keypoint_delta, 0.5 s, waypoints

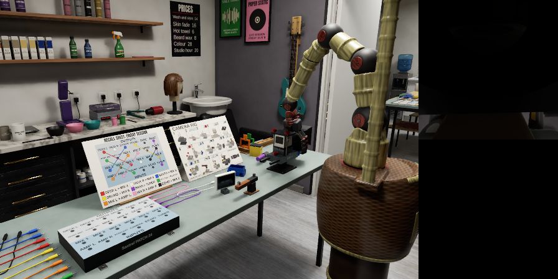R 499 527 1716, 24 94 23, -70 1 71, 106. Base. Camera 629, 0 27 96, 100 1 0

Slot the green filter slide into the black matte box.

R500387501505500498499500505 B500500500
